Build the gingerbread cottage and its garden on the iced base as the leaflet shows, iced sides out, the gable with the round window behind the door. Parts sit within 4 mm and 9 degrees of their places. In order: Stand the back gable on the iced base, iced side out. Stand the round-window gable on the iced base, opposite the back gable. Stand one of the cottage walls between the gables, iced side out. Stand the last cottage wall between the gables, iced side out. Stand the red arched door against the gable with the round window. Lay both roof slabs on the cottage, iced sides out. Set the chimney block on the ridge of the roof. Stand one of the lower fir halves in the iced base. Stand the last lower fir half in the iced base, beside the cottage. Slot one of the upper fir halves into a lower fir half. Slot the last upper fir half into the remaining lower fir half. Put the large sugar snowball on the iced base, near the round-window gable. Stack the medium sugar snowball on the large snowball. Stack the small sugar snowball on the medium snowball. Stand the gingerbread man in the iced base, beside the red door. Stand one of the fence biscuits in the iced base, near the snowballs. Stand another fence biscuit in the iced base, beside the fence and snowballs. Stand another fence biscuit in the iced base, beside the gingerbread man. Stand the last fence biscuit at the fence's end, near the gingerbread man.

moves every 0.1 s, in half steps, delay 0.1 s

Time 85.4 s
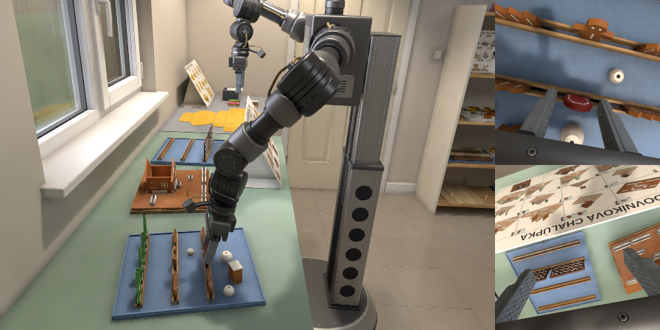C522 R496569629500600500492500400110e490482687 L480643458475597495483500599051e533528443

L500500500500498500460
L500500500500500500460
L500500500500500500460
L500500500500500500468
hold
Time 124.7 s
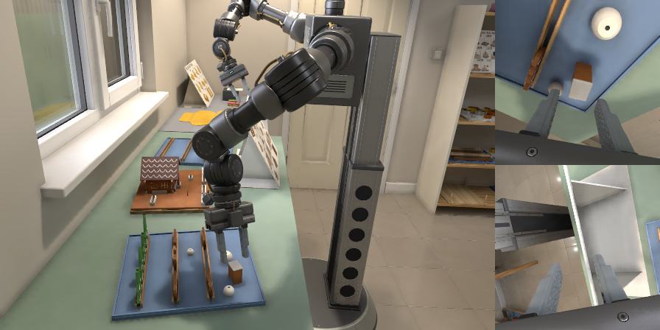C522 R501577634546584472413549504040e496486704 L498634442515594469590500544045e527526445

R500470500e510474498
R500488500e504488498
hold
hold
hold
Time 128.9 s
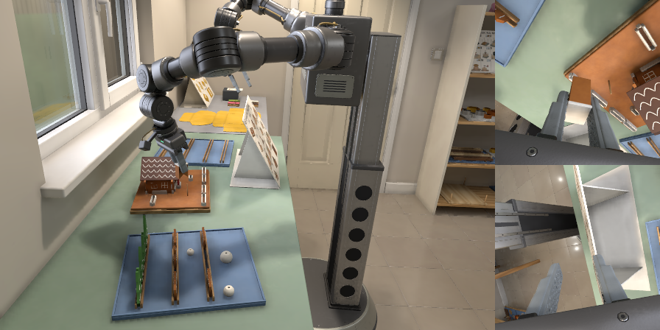C522 R501569634546584472413549504040e499480705 L453610524525594522433500574024e484518479

L438480599502432500500
L438482599500434500500
L436478599500434502500
L438482601500434502500
L440488595500434500500
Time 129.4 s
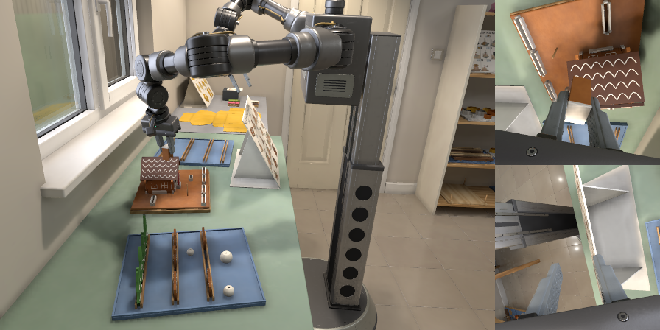C522 R501569634546584472413549504040e498480705 L438605549509594533403500525024e479521489

L451504579502446500500
L463520555500460500500
L480518528500478502500
hold
hold
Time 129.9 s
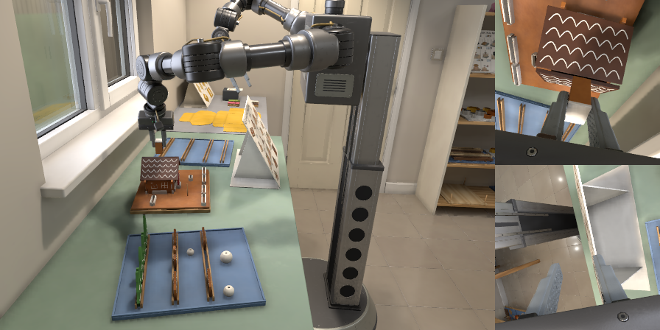C522 R501569634546584472413549504040e498480705 L428607564497594534401500490024e474526500

hold
L502500500
L500512500
L500530498504502498500
L500534498
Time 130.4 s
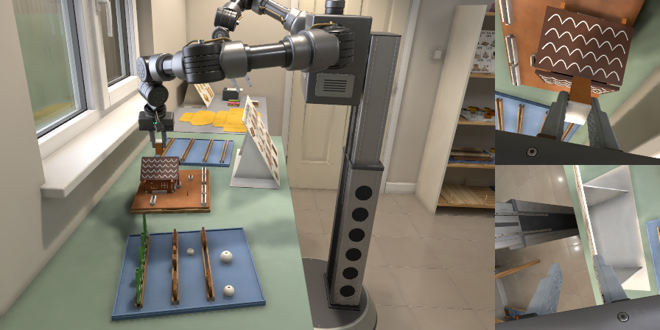C522 R501569634546584472413549504040e498480705 L428608564496594534400500490024e475527500

L500524498
L500514500
L500508500
L500504500
L500502500
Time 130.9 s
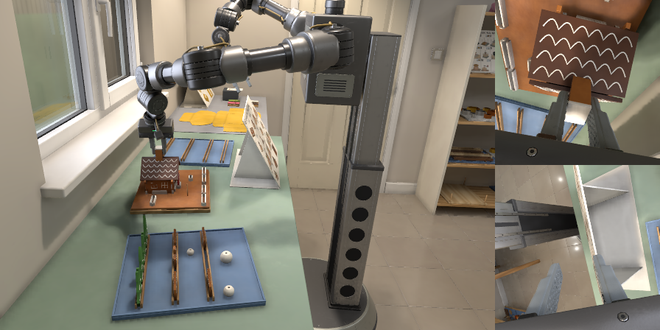C522 R501569634546584472413549504040e498480705 L428613564497593536400501491024e475531501

hold
hold
R510492514 L500502500500500500518
R521484532 L502498498
R539486555 L502486494
R549496567 L502466490
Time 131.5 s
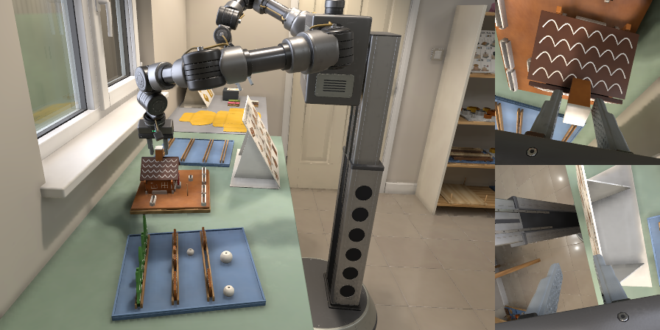C522 R503568638546584472413549504040e501479708 L428613563497593536400501491042e475531500

R545506563 L502440480e506458474
R533514547 L502420474
R518512522 L502406478
R506504506 L500404490500500500500
L500416496
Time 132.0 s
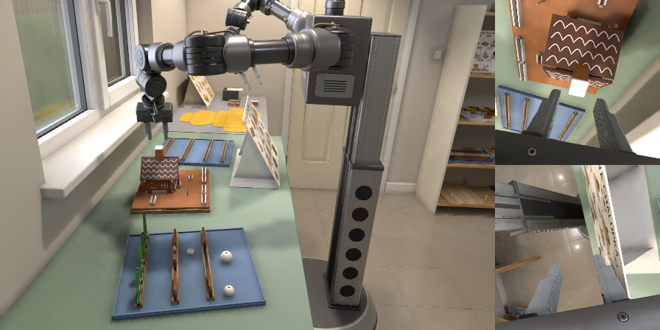C522 R512569649546584472413549504040e509480719 L429596559497593536400500490042e476521495

L500436500
L500462502
L500486502
hold
hold
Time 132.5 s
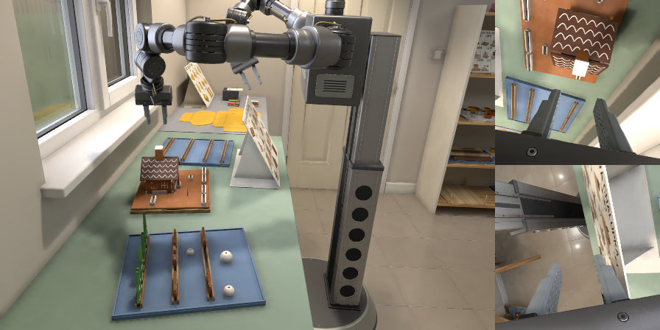C522 R512569650546584472413549504040e509480719 L429585559497593536400500491042e477514494

hold
hold
B500500495
B500500482
L500500502 B500500463
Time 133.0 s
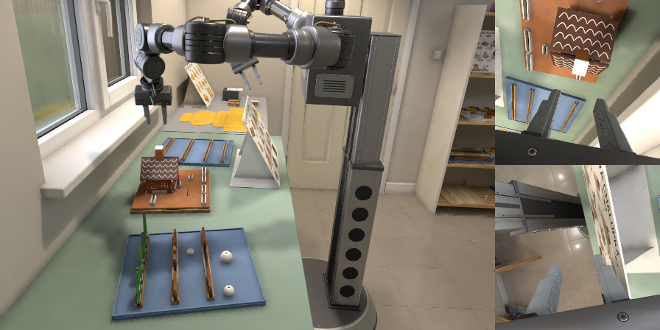C522 R512569650546584472413549505040e510480720 L428585560497593536400500491042e476514494

B500500448
R502502508 L500498508 B500500439
B500500439
B500500447
B500500464
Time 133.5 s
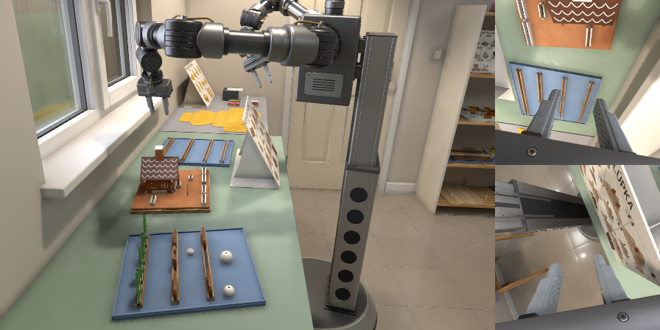C522 R525570665540584463416549522040e534480732 L424585593504593535401500511042e459514517

B500500482
R498498492 L498502492
R497498495 L498502492
hold
hold
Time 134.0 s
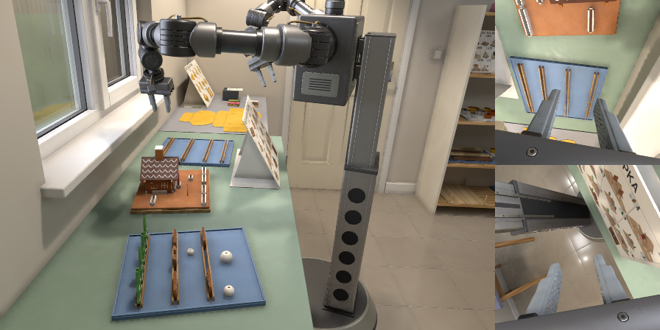C522 R528569666538584462417549526040e543480735 L424585599506593535401500516042e454514525

L503498503
hold
hold
R500500498
hold
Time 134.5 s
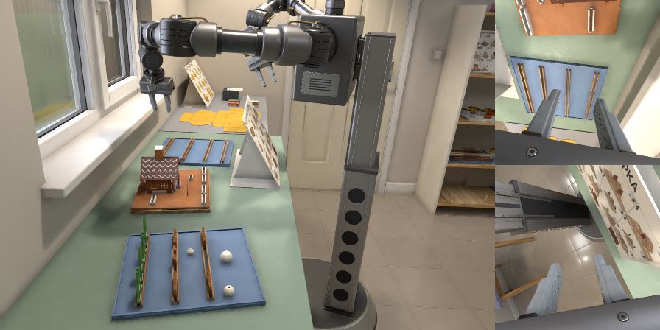C522 R528569667538584461417549526040e543480735 L425585600506593535401500516042e455514525

hold
L504498474496498501500
L507498445494496501500
L509502411490496502500e515480435
L510510390488494501497e520474423
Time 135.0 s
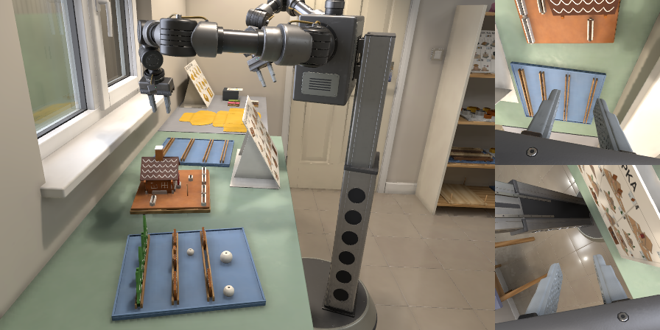C522 R528569667538584461417549526040e543480735 L425585593505594533401500514042e455514521

L514514379486494501500e525484418
L514516379486494501500e528490421
L512516382485494499500e530488427
L512518382485494499497e532478435
L514520379485494499500e535486432
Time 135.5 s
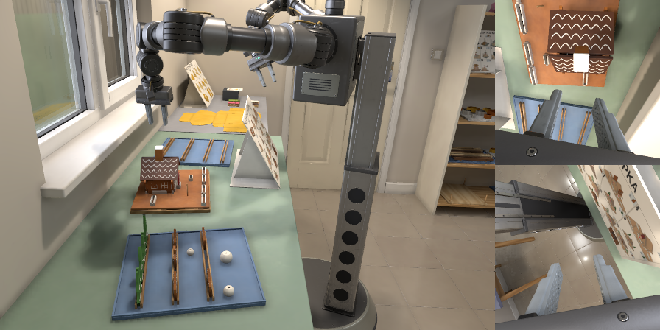C522 R528569667538584461417549526040e543480735 L428588563502598522400500509036e462509502

L514520381486494501500e536494436
L514522379486492501500e537500440
L514522379486494501496e538494443
L514524381485494499500e537498448
L512524382485494499500e536504452
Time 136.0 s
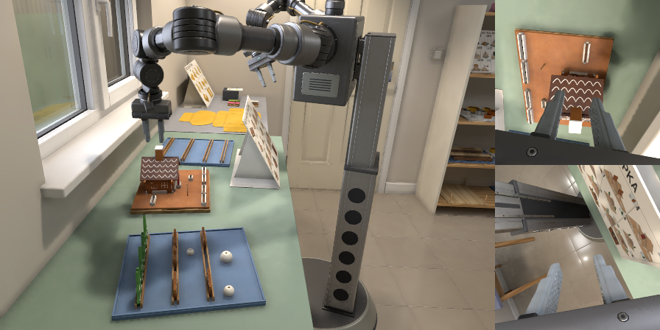C522 R528569666538584461417549526040e543481735 L432594533500599511400500504032e471507486

L512526382484492500500
L513524384484492502497
L514526381485494499500
L515528383485494499500
L514528381485494499500
